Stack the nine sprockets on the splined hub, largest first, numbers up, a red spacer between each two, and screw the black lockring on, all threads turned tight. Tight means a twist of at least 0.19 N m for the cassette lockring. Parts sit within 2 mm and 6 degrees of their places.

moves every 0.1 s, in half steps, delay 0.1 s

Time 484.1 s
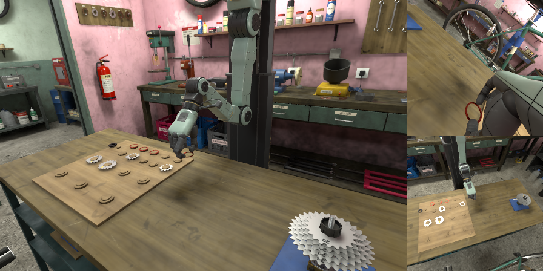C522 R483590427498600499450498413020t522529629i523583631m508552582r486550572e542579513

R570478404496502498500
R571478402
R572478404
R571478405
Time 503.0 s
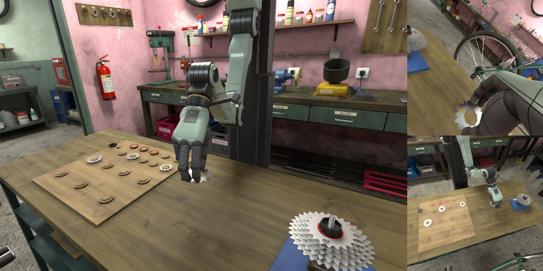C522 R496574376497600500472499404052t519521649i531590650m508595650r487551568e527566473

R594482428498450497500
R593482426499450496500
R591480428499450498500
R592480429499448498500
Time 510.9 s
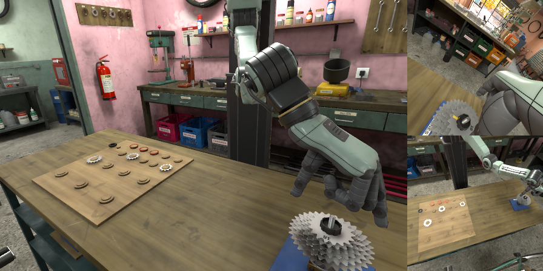C522 R557567329502600499574498433081t519488648i521623649m508553594r487548580e538527430

Rm500500497
hold
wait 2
R494492509t500507501i500492501
R483486521t500510501i500488501
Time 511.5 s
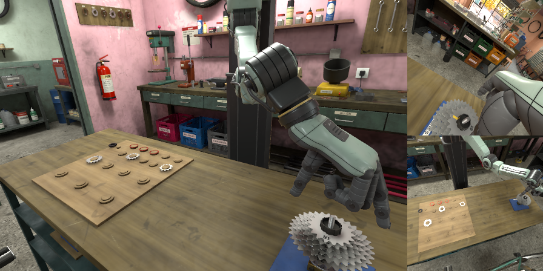C522 R557567329502600499574498433083t519487647i520625648m508553589r487548580e538527430

R468492539500504500500t500512501i500487501
R455500555500510500500t500511500i500490500
R448508565502514499500t500510500i500490500
R441514572503518501500t500510499i500490496
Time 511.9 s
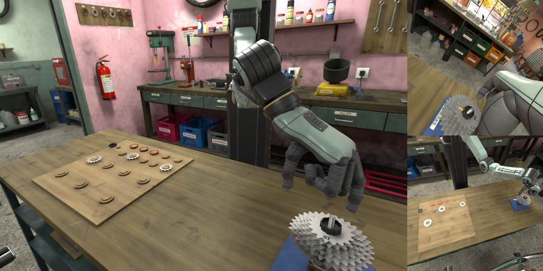C522 R550565337502600499572498431061t519501649i520609650m508553589r487548580e535536436

R436518580503522501500t500509496i500489491
R433520585502524499500t501511489i501490486
R430522589500524500500t502511483i501496492
R429522590501522502500i501497492
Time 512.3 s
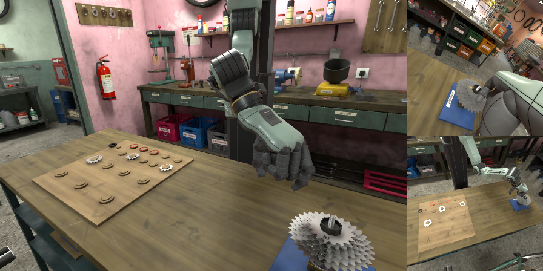C522 R537569354502600498560497420040t520515644i520594640m508553589r487548580e530552451

R427522592503522501500t501503493i501495494
R427522592503524501500t500501497i501498496
R429522590503524501500t500500499
R428522589503524501500i500502500
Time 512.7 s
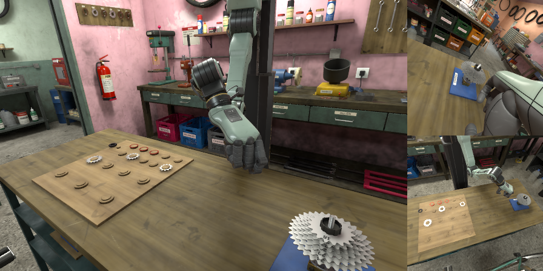C522 R521573375502600497545497411030t522522631i522589631m508553589r487548580e527564468

R426522590503524501500
R427522592503524501500
R427522592503524501500
R426522590503524501500
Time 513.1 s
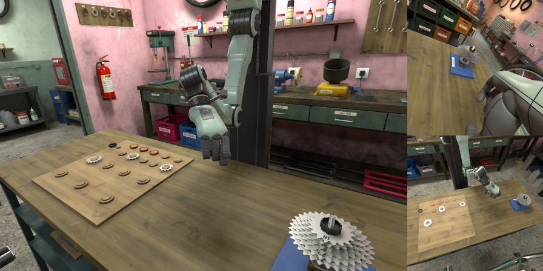C522 R507577392502600497530497405031t522522630i522591631m508553589r487548580e526571484

R428522589503524501500
R429522590501526502500
R427520592501526502500
R427520592503524501500
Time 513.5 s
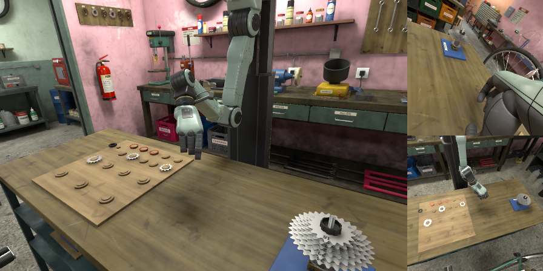C522 R489582415501600497509497400031t522522630i522591631m508553589r487548580e528575498

R427522592504524502500
R426522590504524502500
R426522590501524502500
R427522592501524502500
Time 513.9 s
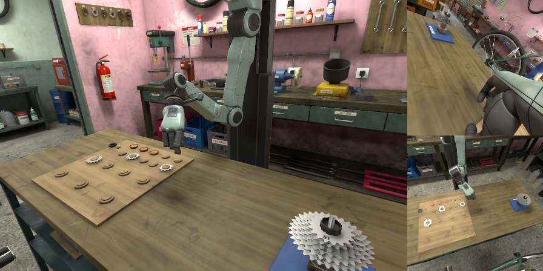C522 R473587435501600498491498400031t522522630i522591631m508553589r487548580e530577507

R427522592503524501500
R426522590503526501500
R426522590501526502500
R427522592501524502500
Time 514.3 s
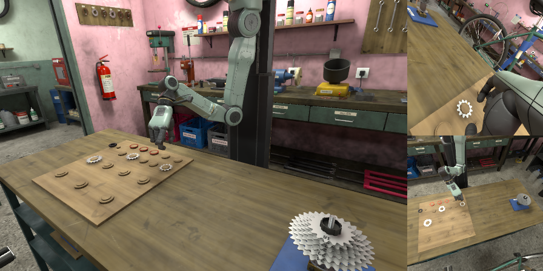C522 R458591455500600497472498404031t522522630i522591631m508553589r487548580e530578513

R429524590504524502500
R433530583504522502500
R444536567503518501500
R467538540501510502500
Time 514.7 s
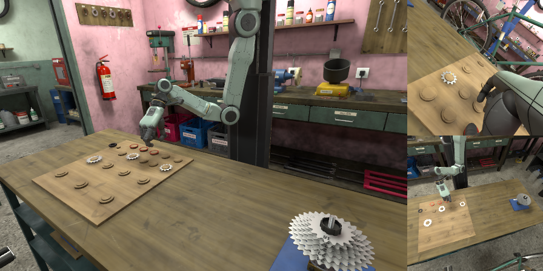C522 R443597474500600498456498410031t522522630i522591631m508553589r487548580e528578516

R486532515501504502500
R497518502
hold
hold
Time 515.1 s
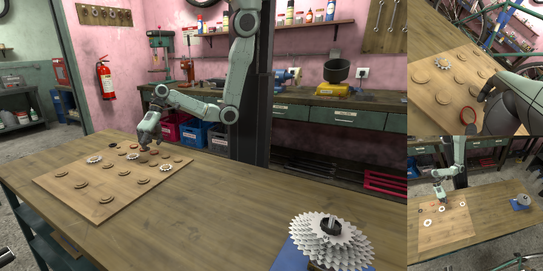C522 R438603479500600498452498412031t522522630i522591631m508553589r487548580e528578517

R497506499
R499514498501502502500
R501522497
R501528497
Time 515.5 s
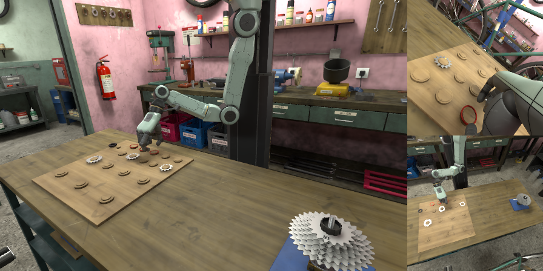C522 R438605479499600498451498413031t522522630i522591631m508553589r487548580e529578517

R499522498
R498514501
R498508501
hold
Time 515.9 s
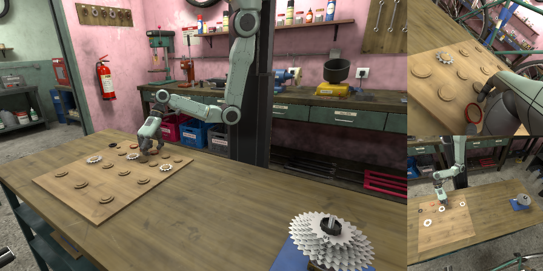C522 R438609479499600499451498413031t522522630i522591631m508553589r487548580e530578517

hold
hold
Rt500503499i500496499
Rt500505498i500495499
hold
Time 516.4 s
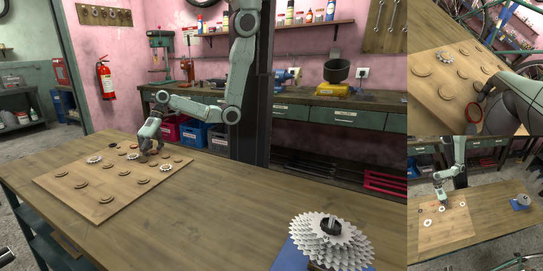C522 R438610479499600499451498413030t522522630i522590631m508553589r487548580e530578517

Ri501496500
Rt501504500i501495500
Ri501495500
Rt500499500i500500499
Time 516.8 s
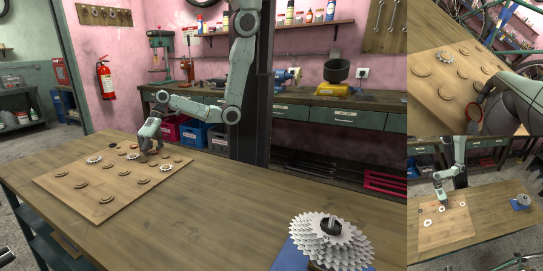C522 R438610479499600499451498413023t522527628i523585631m508553589r487548580e530578517

Rt500501500i500498499m500500499r500500499
Rt500502499i500497499m500500496r500500497
Rr500500496
Rt500503499i500496499m500500496r500500496
Rm500500496r500500497
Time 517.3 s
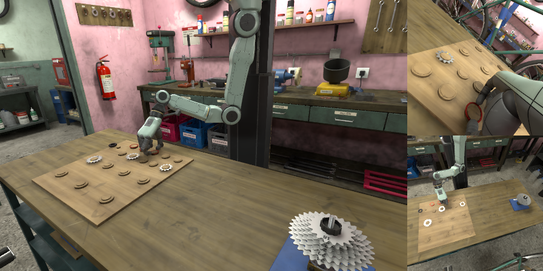C522 R438609479499600499451498413020t522528628i523583630m508553586r487548576e530578517

Rt500503499r500501497
Ri501496499m500500498
hold
R502498499
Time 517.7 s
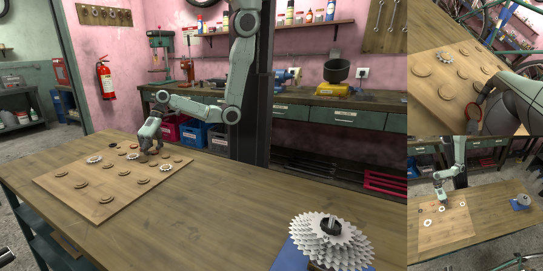C522 R438609479499600499451498413020t522529628i523583630m508553582r487549573e530578517

R502490499
R502478499
R502462496t500503499i500495499m500500499r500501499
R515454480t500504499m500500497r500501498
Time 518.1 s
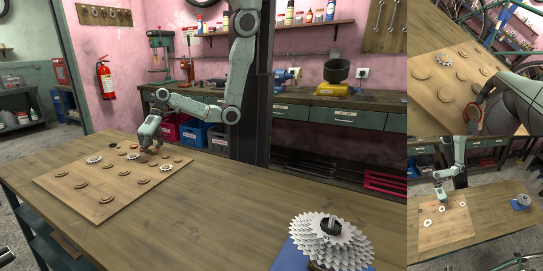C522 R438606479499600499451498413020t522529629i523583630m508553582r487549573e530578517

R536454453i501494498r500501497
R554462431t500505498m500500497r500501497
R566472416
R571480412i501494498m500501497r500501498
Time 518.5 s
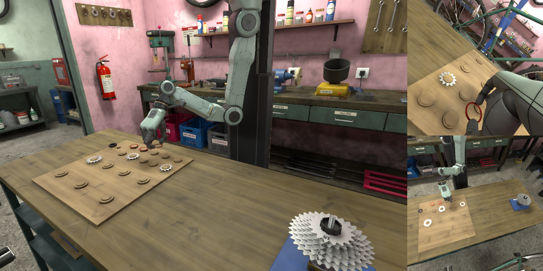C522 R447597467498600499451498413020t522529629i523583631m508553578r487551569e532578516

R571482410
R571482410497502499500
R570480411
R571482410
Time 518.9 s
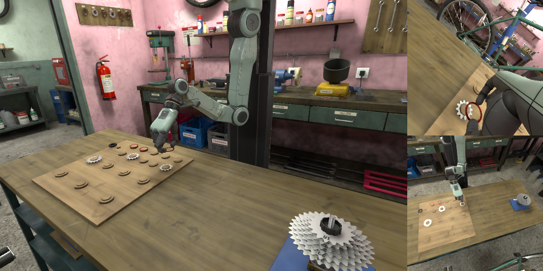C522 R463593447498600499450498413020t522529629i523583631m508554576r487552568e538579514

R571482410
R571480410
R570480411
R570480411499502498500
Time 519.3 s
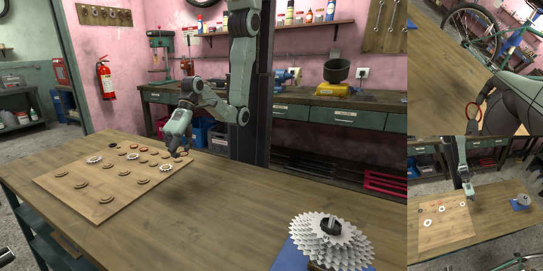C522 R479588427498600499450498413020t522529629i523583631m508554576r487552568e539579511

R571482410
R571482410497500499500
R570482411
R570480411
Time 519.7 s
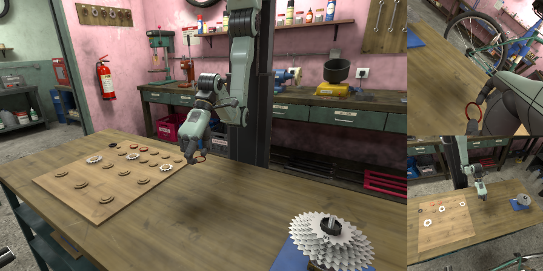C522 R495584407498600499449498414020t522529629i523583631m508554576r487552568e537577501

R572480411499500498500
R572480411
R570480411
R570480411497502499500
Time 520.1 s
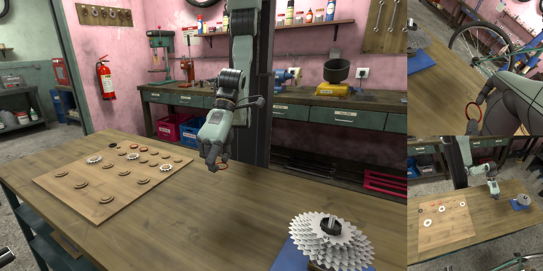C522 R511580387498600499449498414020t522529629i523583631m508554576r487552568e538574486

R570480411
R570480411
R571480410
R571482410
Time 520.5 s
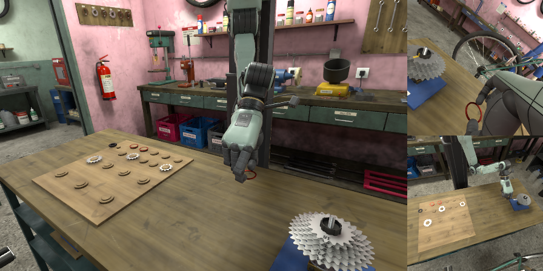C522 R526576367499600498448498415020t522529629i523583631m508554576r487552568e543567470

R571482412497500499500
R570480411
R570480411497502499500
R569484414
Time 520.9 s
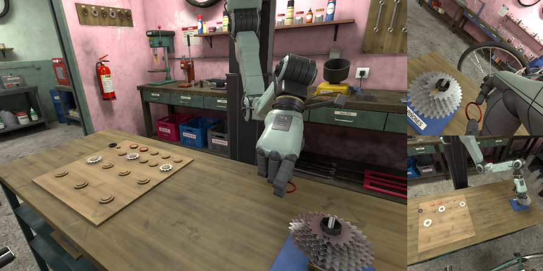C522 R542571346499600498447498415020t522529629i523583631m508554576r487552568e550556454

R564492420
R547504438
R525518466
R508522487
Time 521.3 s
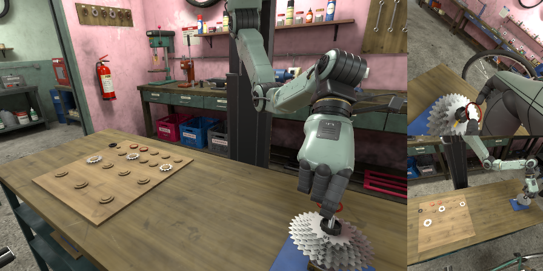C522 R555571331498600498447497415020t522529629i523583631m508554576r487552568e557543441

hold
R496504501
hold
hold
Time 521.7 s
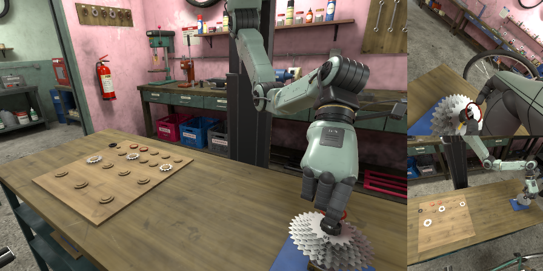C522 R555573330499600497447497415020t522529629i523583631m508554576r487552568e557543441

R500500500
hold
R499504498502500499500
R498510497506500498500
R498518494512500496500
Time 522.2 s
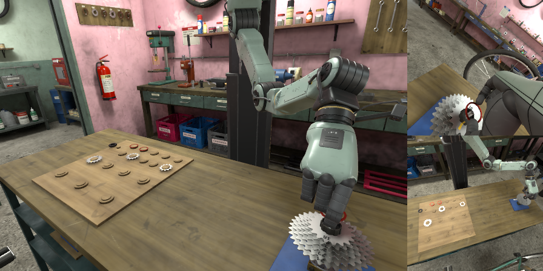C522 R555574330499600498447498415020t522529629i523583631m508554576r487552568e557542441

R498524494514500495500
R499518496512500496500
R500512500508500497500
R501506502
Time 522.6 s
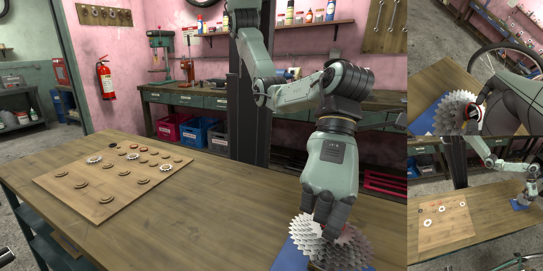C522 R555578329502600508447508416020t522529629i523583631m508554576r487552568e556537437

hold
R501500502
R502502503
R503502505497500502500
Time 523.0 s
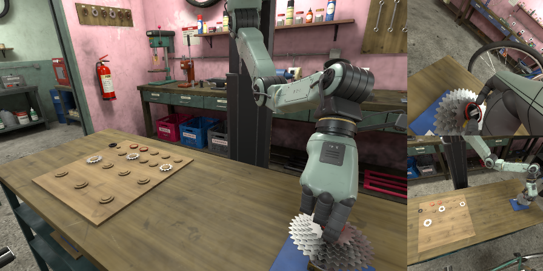C522 R555579330502600508447508416020t522529629i523583631m508554576r487552568e556537436

R503502505493500505500
R502502503490500507500
R501502502490500507500
R500504500t499502499i500495498
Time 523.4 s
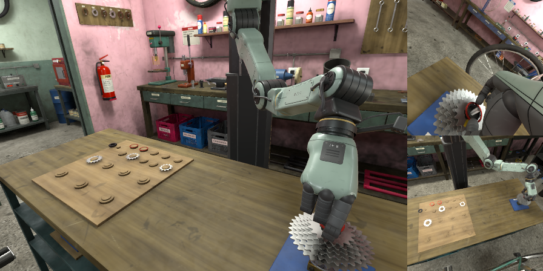C522 R555580330499600502447501415020t522530628i523583631m508554576r487552568e557540439

R499504498i501495498m500500502r500499501
hold
Rt500504499i501494498
hold
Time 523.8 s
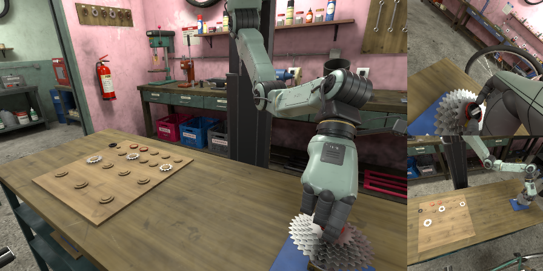C522 R555580330498600501447500415020t522529629i523583631m508554578r487551569e557541440

Rt500504498i501493497m500500499r500501499
R500500500
R500504500
R500506500
R500508500
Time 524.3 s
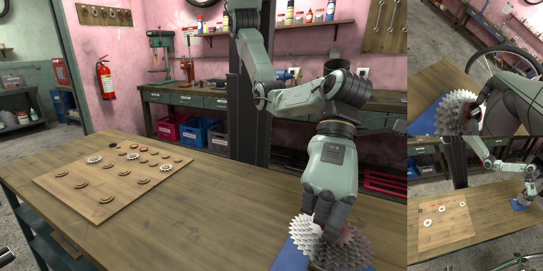C522 R555580330498600501447500415020t522529629i523583631m508554577r487552568e557541440

R500508500
hold
hold
Rt500503499i501495499m500500499
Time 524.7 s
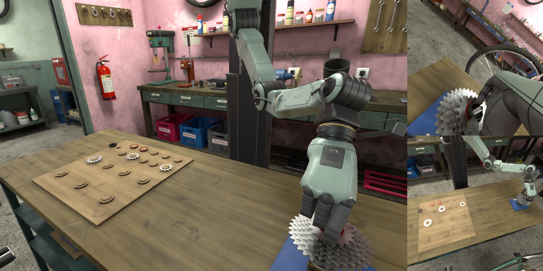C522 R555582329498600501447500415020t522529629i523583631m508554577r487552568e557542440

Rt500501500i500498500
Rt500499500i500501500m500500501
Rm500500501
Rt500499500i500502500
Rt500498500
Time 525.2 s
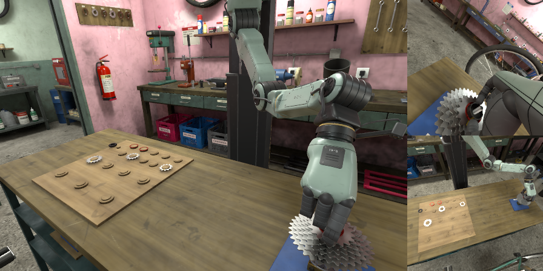C522 R555582330498600501447500415021t522529629i523583630m508554577r487552568e557542440

Rt500498500i499503500
Ri499503500
Ri499503500
R498488501
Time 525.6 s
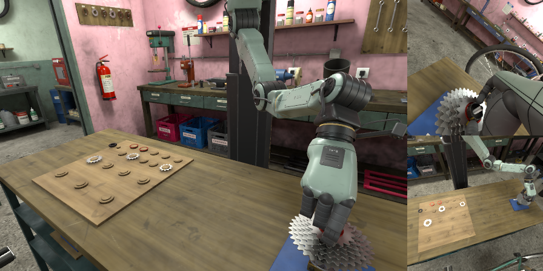C522 R555582330498600501447500415024t522526629i522586630m508554577r487552568e557542440

R498472501i500502501
R500450500i500500501m500499504r500498504
R500436500i500499500m500499508r500497507
R500442500m500499509r500497508
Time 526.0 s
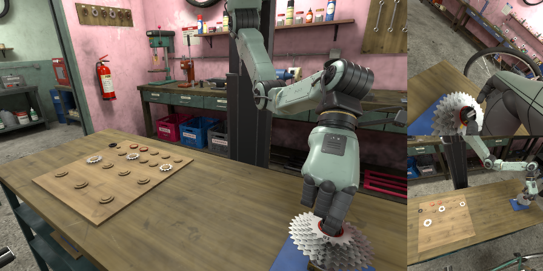C522 R555574330498600501447500415025t522526629i522588631m508553579r487550570e557541439

R500462500m500500507r500499506
R500482500m500500504r500500504
Rm500500503r500500503
R500500500
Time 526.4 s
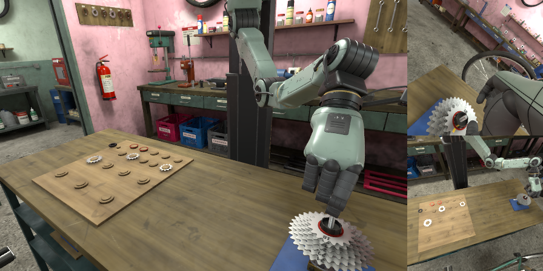C522 R555567330498600501447500415024t522526629i522587631m508553588r487548578e558538437

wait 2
Rt501497505i500504507m500500505
Rt501488515i501516516m499502524
Rt502475519i505529518m498526549
Rt498468513i507530510m499564551
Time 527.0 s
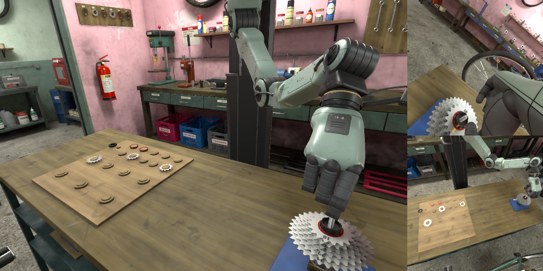C522 R555567330498600501447500415032t522522636i522594640m508552599r487548579e558538437

Rt499474504i506516503m501561532
Rt497487499i504506499m502544509
Rt498495498i502503499m502519500
Rt498498499
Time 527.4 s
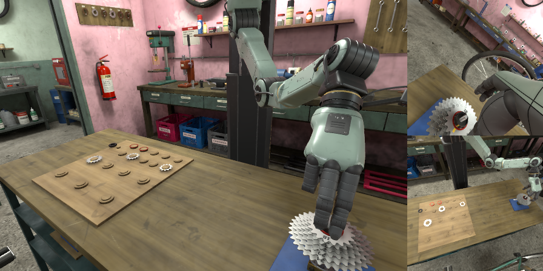C522 R555567330498600501447500415112t521489648i529622650m507617650r487548579e558538437

R498498501t499502501i501497501m500498500
R490492507t500506501i501492501m500492500
R476488519t500510501i500489500m500489500
R451492538499506498500t500511501i500490500m500489500
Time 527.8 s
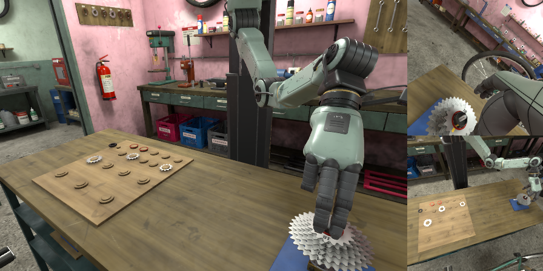C522 R554566330498600501447500415112t519489648i531620650m508620650r487548579e557538438

R427502555499514498500i500491500m500489500
R410510567500520500500t500506500i500490500m500489500
R405514573501524502500t500503498i500489500m500489500
R403516574503524501500t500502498i500490500m500490500
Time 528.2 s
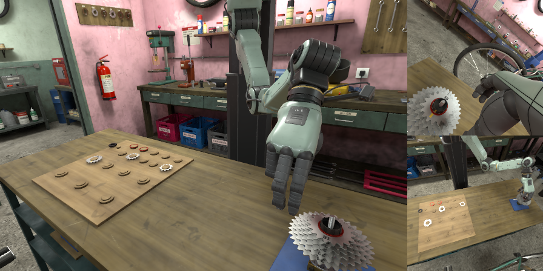C522 R540566341498600500439499421085t520502651i531607650m508606650r487548579e551547445

R402516573503524501500t500505500i500496500m500495500
R402516573501524502500t500508500i500496500m500495500
R403518574500524500500t500511500i500496500
R403518574502526499500t500511500
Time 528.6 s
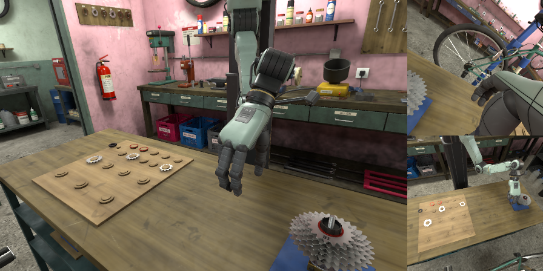C522 R519569357498600500426499433071t520507649i531598650m508597650r487548579e543556454

R402516573501526502500t500502500i500497500m500498500
R402516573501524502500t500499500i500499500m500500499
R405516573503524501500t500502500m500501500
R405516573501524502500t500503500i500499500m500499500
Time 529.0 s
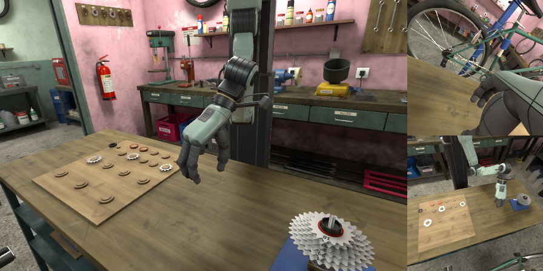C522 R497573374499600500415499448060t520514649i531594650m508594650r487548579e536563464

R405516573501524502500t500507500i500497500m500497500r500500498
R405516573501524502500t500502500i500501500m500500501r500500501
R405516573501524502500m500501500r500500501
R403516571501524502500m500502500
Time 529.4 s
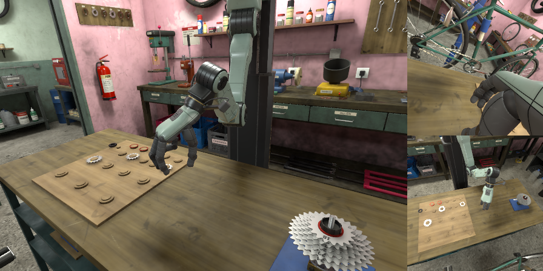C522 R476577390499600501407499464054t520519649i531592650m508593650r487548579e529566472

R403516571501524502500
R405514573501524502500
R405514573500524500500
R406516572500524500500
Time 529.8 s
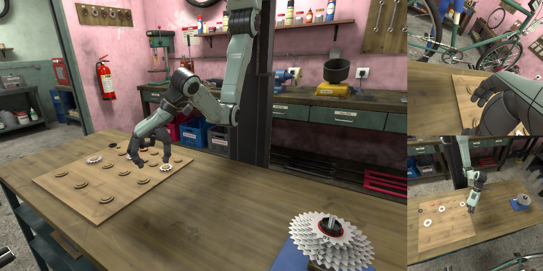C522 R455580406499600501402499482057t520518649i531594650m508594650r487548580e522568478

R405516570501524502500
R403514571499524503500
R405514573499524503500
R405514573501524502500
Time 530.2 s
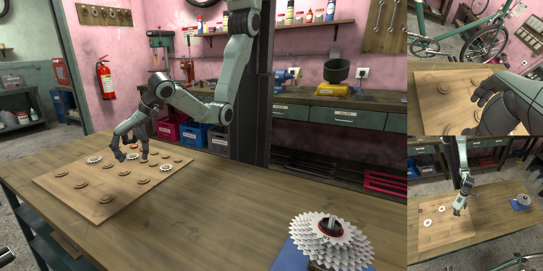C522 R433584422500600501400500501057t520518649i531594650m508595650r487548580e514567483

R405516570501524502500
R405516570501524502500
R406514572501524502500
R403514571501524504500
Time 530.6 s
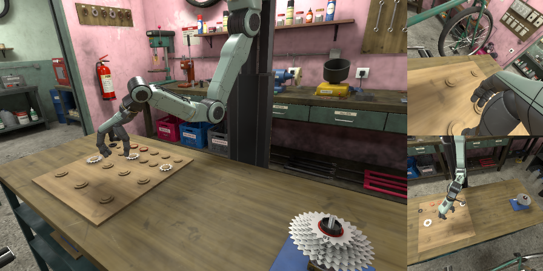C522 R412587439500600501402500519057t520518649i531594650m508595650r487548580e504564486

R403514571501524504500
R405514570499524503500
R407516569501524502500
R412522566501522502500
